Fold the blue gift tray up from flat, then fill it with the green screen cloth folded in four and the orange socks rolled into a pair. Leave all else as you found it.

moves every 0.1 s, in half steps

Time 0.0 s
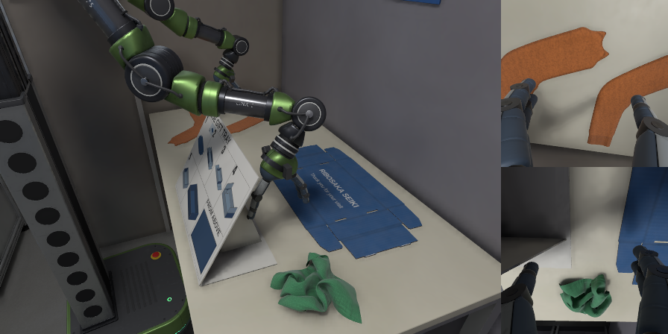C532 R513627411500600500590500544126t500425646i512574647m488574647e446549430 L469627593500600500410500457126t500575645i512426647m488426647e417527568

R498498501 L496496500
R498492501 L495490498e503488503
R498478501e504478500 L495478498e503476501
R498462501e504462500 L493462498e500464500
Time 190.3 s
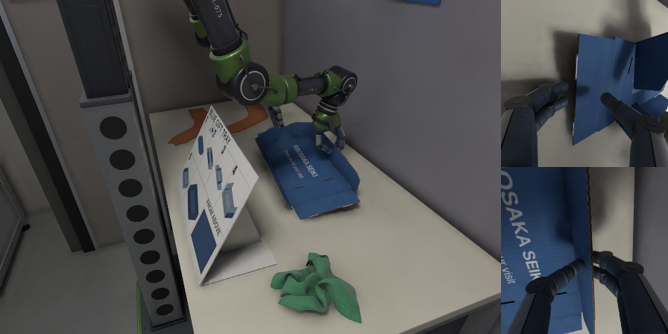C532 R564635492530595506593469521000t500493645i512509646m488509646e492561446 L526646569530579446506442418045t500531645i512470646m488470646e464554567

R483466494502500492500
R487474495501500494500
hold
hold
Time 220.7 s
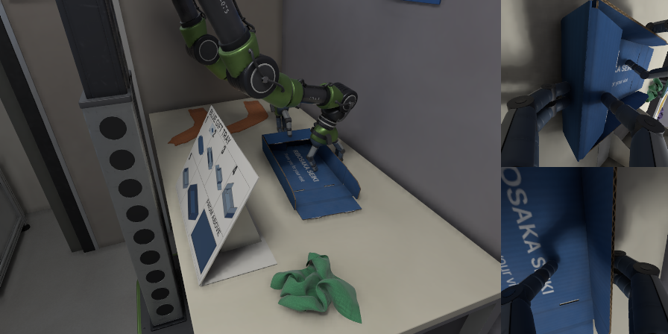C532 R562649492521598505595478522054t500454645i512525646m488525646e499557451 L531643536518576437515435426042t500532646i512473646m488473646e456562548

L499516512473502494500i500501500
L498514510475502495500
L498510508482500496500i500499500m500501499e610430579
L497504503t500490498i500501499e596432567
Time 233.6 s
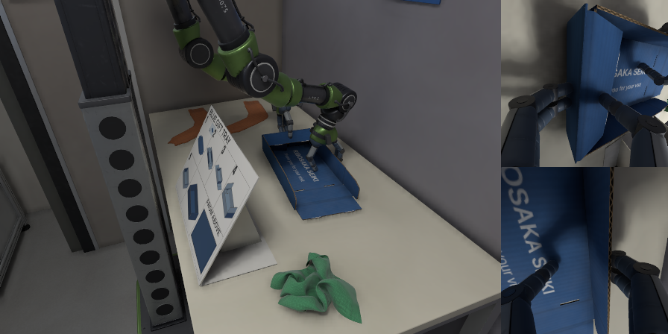C532 R561649492521598504595478522053t500455645i512525646m488525646e500557451 L532643535515587453517450415036t500528643i512476645m488475645e451563544

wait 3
L497518493
L497512493
L497508493
L499504494
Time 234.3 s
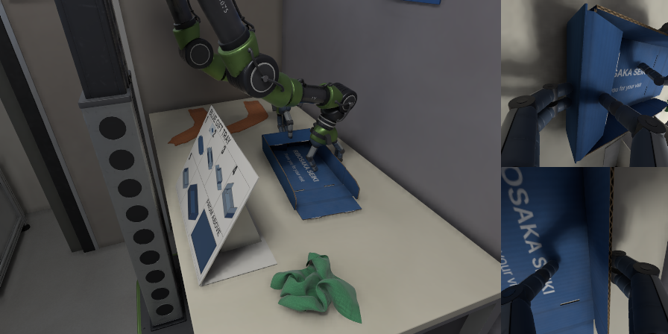C532 R561649492521598504595479522053t500455645i512525646m488525646e500557451 L532643535515587453518451415036t500528643i512476645m488475646e451564543

R500506498t500498501
Lm500501500
L499506496
hold
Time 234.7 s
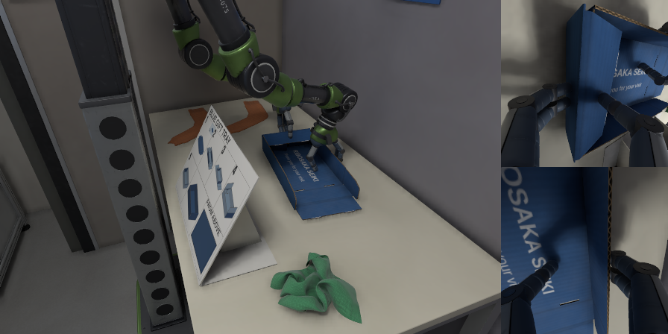C532 R562649492521598505595479522054t500454646i512525646m488525646e500557451 L532642535515587454518452414036t500527644i512475646m488474646e450564543

Lm500502500
hold
hold
R500510498
R500514498
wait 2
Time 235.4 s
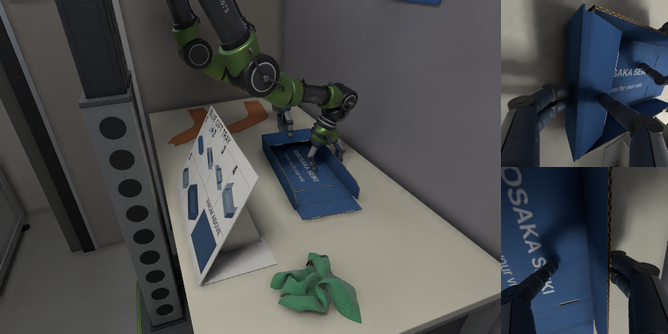C532 R562649492520598504595479522054t500454645i512525646m488525646e500557451 L531642535515588454518452414036t500527644i512475646m488474646e450564543

hold
R498516498
hold
hold
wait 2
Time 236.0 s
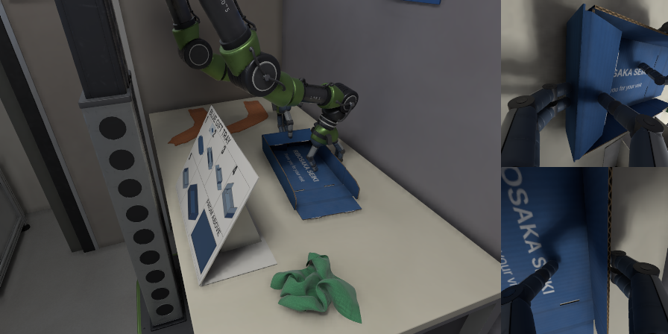C532 R562649492520598504595480522053t500454645i512525646m488525646e501557451 L532642535515588454518452414036t500527644i512475646m488474646e450564543

L499508496
L499508494500500502500
L498510491498500502500
L498510491496500501500
L498512489
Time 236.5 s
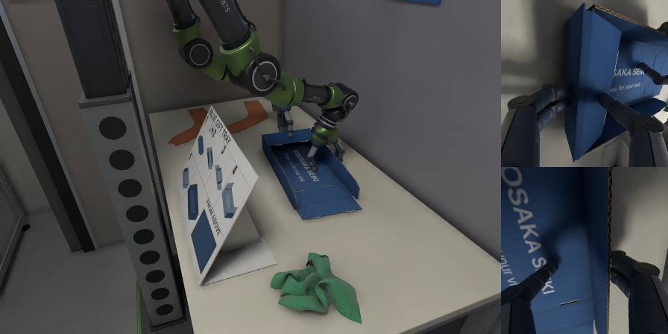C532 R562649492520598504595480522053t500454645i512525646m488525646e501557451 L532642535515587452518450415036t500527644i512474646m488474646e451564543

Li500503500
L498512489498500500500
hold
hold
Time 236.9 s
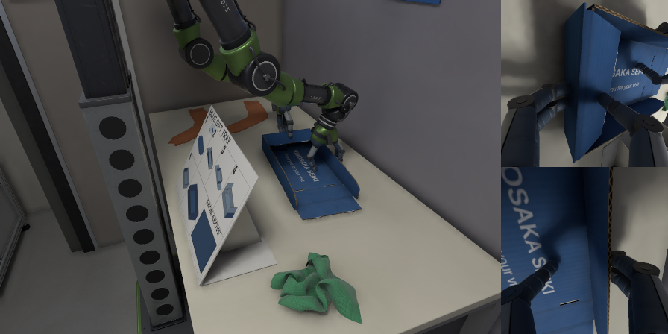C532 R562649492520598504595480522053t500455645i512525646m488525646e501557451 L532642535515586451518449416036t500527644i512474646m488474646e451563544

hold
L498510491502502502500
hold
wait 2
L497510493
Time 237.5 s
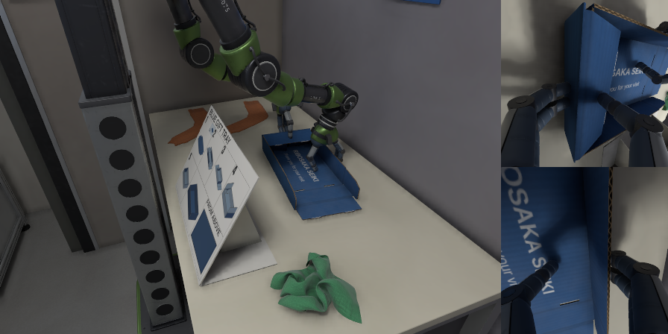C532 R562649492520598504595480522053t500455645i512525646m488525646e501557451 L532642535515586451518449416036t500527644i512474646m488474646e451563544

L497508495
L497508497
L497508497
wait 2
R498500498501502496500t500502500i500518500m500518500
R498496498502504490500t500500501i500521500m500520500
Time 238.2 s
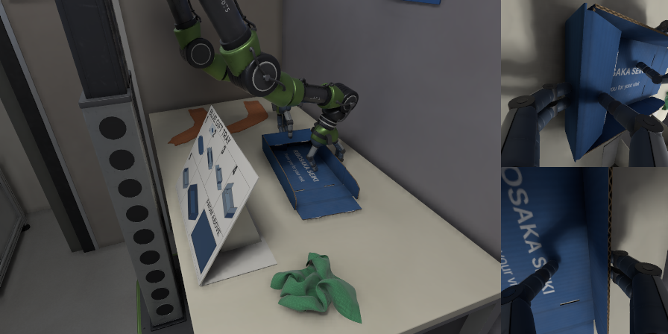C532 R562649492520598504596480522060t500455645i512532647m488532647e501557451 L532642535515586451518449416036t500527644i512475646m488474646e452563544

R498480500503508486500i500518500
R496460499504512482500
R496448501501522486500t500499500
R496444501498530491500
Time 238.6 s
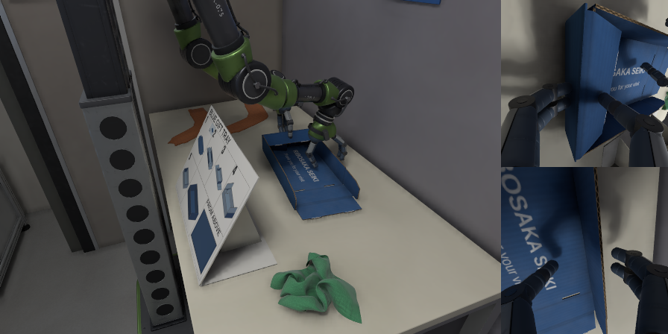C532 R561643492527596503595473514074t500454646i512545647m488545647e494560448 L531642535515586451518449416036t500527644i512475646m488474646e451564544

R497448503493536496500m500501500
R497454503490540498500
R496458507490540500500
R492464507491540502500
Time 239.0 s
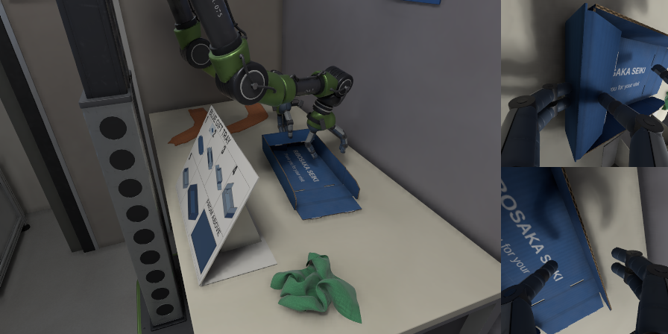C532 R561637493528596494596472498075t500453646i512545647m488545647e493560448 L532642535514586451518449416036t500527644i512475646m488474646e451563544

R484472509492540507500
R474480509492540509500 Li500502500
R467488509493540513500
R463492511493540513500
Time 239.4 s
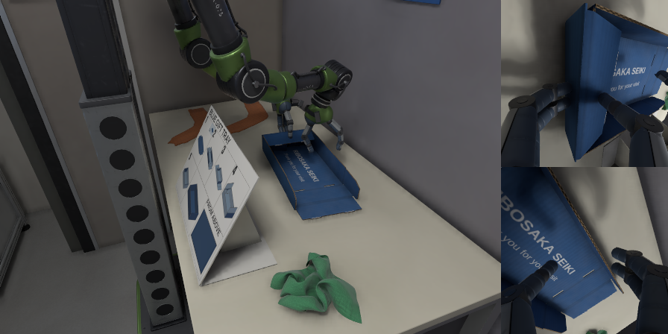C532 R558633494522596485594475479075t500453646i512545647m488545647e493560449 L532642535515586451518449416036t500527644i512475646m488474646e451563544

R463494511495540515500
R461496510495540515500
R463496511495540515500
R461496510495540515500
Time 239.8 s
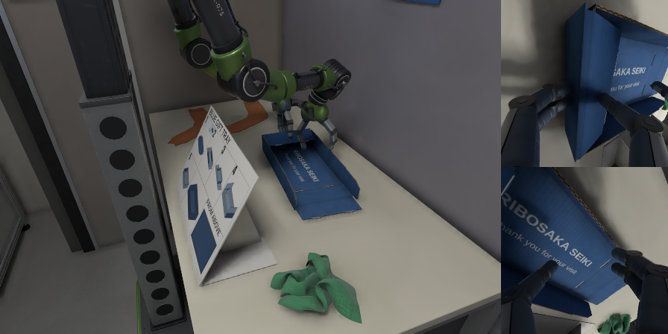C532 R551632496509597477588482457075t500453646i512545647m488545647e494559450 L531642535515586451518449416036t500527644i512475646m488474646e451563544

R459496512495538515500
R451498510495534515500
R441500508494530517500
R431504506496524518500
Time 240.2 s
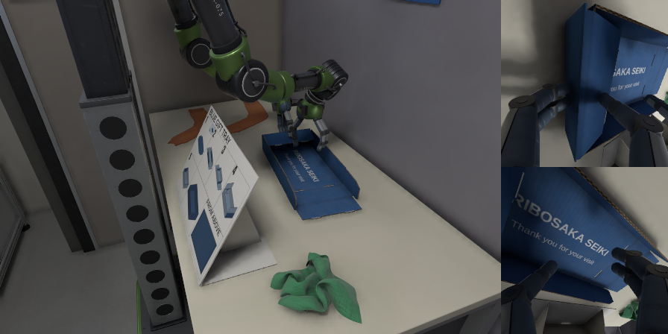C532 R543632497496596474580488442075t500453646i512545647m488545647e493560450 L532642535515586451518449416036t500527644i512475646m488474646e451563544

R425506505498522518500
R422508502500518518500
R422508494504514519500
R423506486508508520500
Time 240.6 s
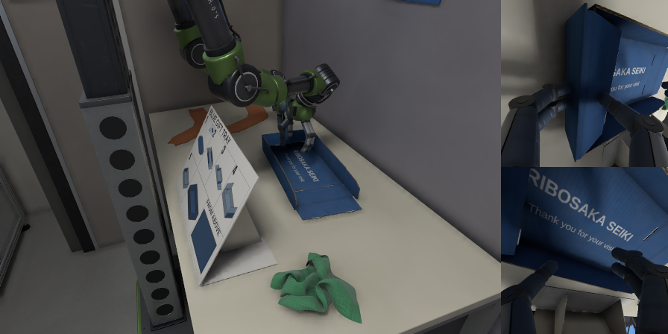C532 R533633498486596474576494435075t500453646i512545647m488545647e488561447 L531642535515586451518449416036t500527644i512475646m488474646e451563544

R425508478514504521500
R430510473516502520500
R440520473521496519500
R456530476525492518500
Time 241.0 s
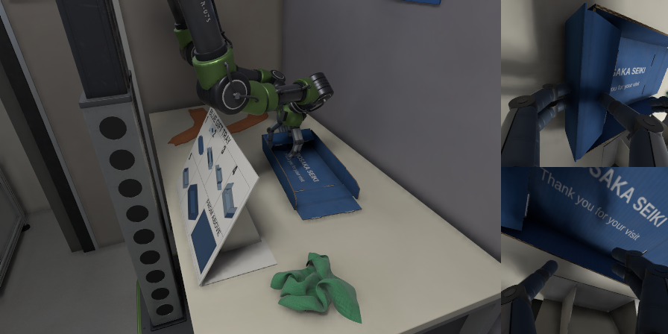C532 R520635494474595484575509434075t500453646i512545647m488545647e482564442 L531642535515586451518449416036t500527644i512475646m488474646e451563544

R473544482529486516500
R488552487534484513500
R502554490537484510500
R508550493535486507500
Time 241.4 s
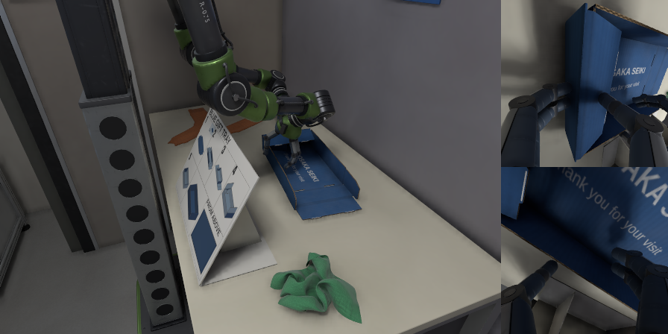C532 R519643493468595498579525444075t500453646i512545647m488545647e482564440 L532642535515586451518449416036t500527644i512475646m488474646e451563544

R509540496528488504500
R508530500518492502500
R504518499510496500500
hold
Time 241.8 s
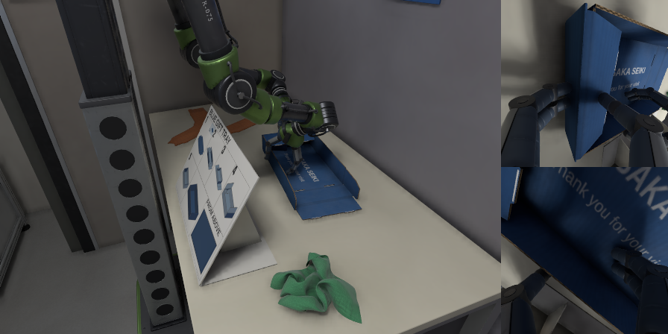C532 R520647493467594506581532450074t500453646i512544646m488545647e486563441 L531642535515586451518449416036t500527644i512475646m488474646e451563544

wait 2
Ri500503501
hold
Ri500504501
R498506502500500502500i500505501
R500506502500502502500
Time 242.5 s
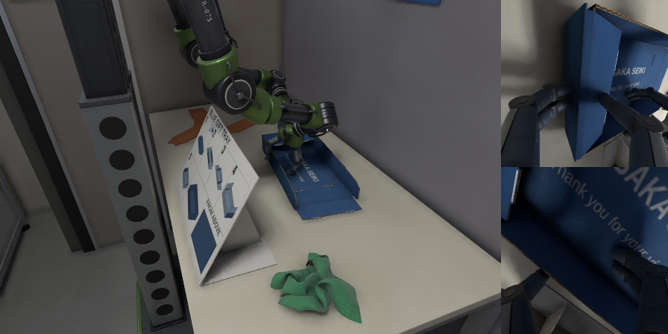C532 R520648493467594507581532450074t500453646i512543646m488545647e485563441 L531642535515586451518449416036t500527644i512475646m488474646e451563544

R500508502500504502500i500506501
R500508502502506502500
R500508502502508502500i500507501
R497506503502508502500i500508501
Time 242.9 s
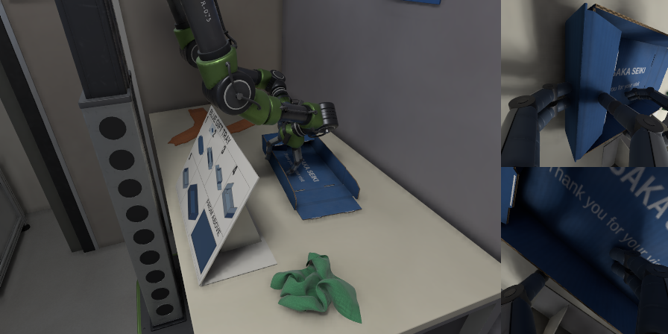C532 R520648493468594508579531447073t500453646i512542646m488545647e485563441 L531642535515586451518449416036t500527644i512475646m488474646e452563544

R497506503i500509501
R498508502502504502500
Ri500510501
hold
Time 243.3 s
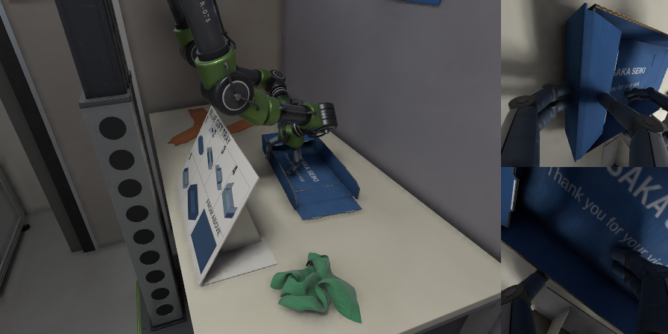C532 R520648493468594509577531445073t500453646i512543646m488545647e484563440 L531642535515586451518449416036t500527644i512475646m488474646e452563544

Ri500511501
Ri500512501
Rt500500499
Ri500513501
hold
Ri500514501
Ri500515501
L497506495m500501500
Ri500516500
R498508500 L497502495
Ri500517500 L497500495504500501500
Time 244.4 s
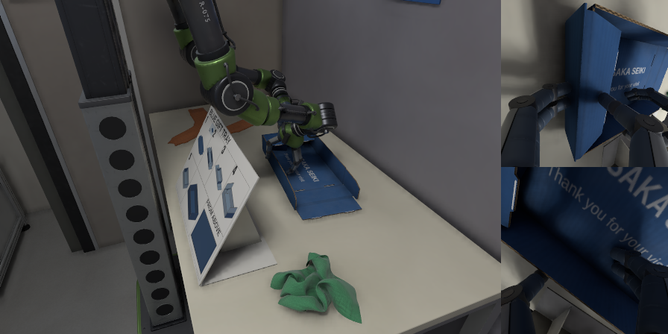C532 R520648494468594509577531445074t500453645i512543646m488545647e484563440 L531642535515586451518449416036t500527644i512475646m488474646e451563544

L497496493
Ri500518500 L497496493i500503499
Rt500500501 L498494491
R498506500 L499494494t500496500i500505499m500504500
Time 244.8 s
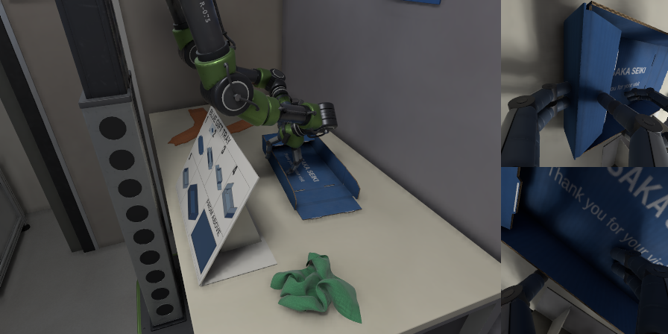C532 R520648494468594509577531445074t500453645i512543646m488545647e484564440 L531642534514587452518450415036t500527645i512474646m488474646e450564543

Ri500519500 L499494494m500504499
Ri500519500
Rt500501500i500519499 Lt500497499i500503499m500502499
Ri500519499 Lt500498500i500502500m500501500
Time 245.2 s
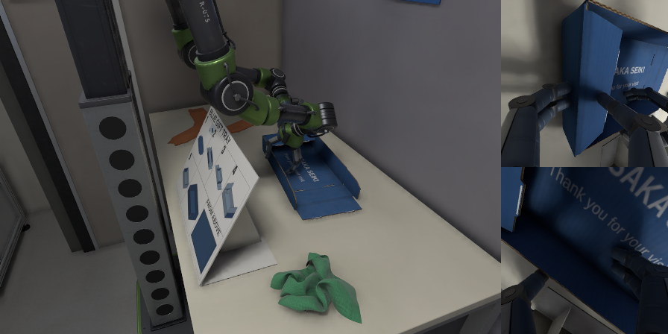C532 R520647494468594509577532445074t500453646i512544647m488545647e484564440 L531641534514587452518451415035t500526645i512474646m488474646e450564543

Ri500519499 Lt500499500
Ri500520499 Lt500500501i500501500m500501500
Lm500501500
L500500498
L500500498502500500500t500501500m500501500
L500504498i500501500m500501500
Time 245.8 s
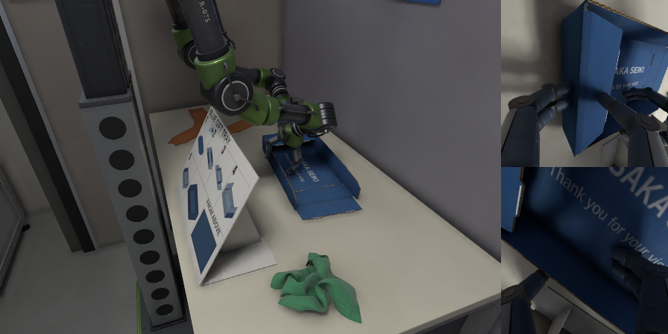C532 R520647494468594509577532445074t500453646i512544647m488545647e484564440 L531641534514587452518450415037t500527646i512473647m488473647e450564543

Ri500521498 L500506498506500501500
L498510500m500500499
L498512500507500504500
L498514500
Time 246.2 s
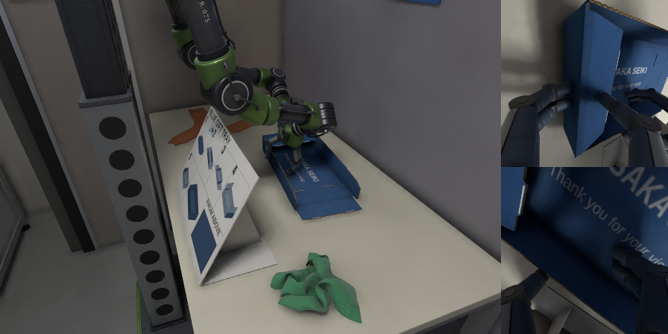C532 R520647494468594509578532445074t500453646i512545647m488545647e484563440 L531642534514588454518453414037t500528645i512474647m488474646e450564542

Rt500500499 L500514500507500504500m500500501
L500514502t500499500
Ri500521498 L500514502506500501500i500499500
hold
